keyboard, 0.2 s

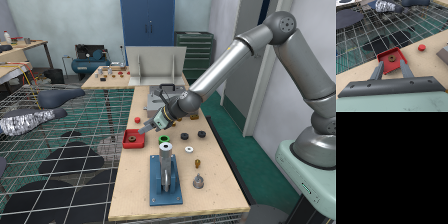R -87 415 609, -74 63 21, 28 0 96, 46. Base. Camera 494, 1 49 87, 100 -2 0

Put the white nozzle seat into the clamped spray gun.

> d44 s11 e1
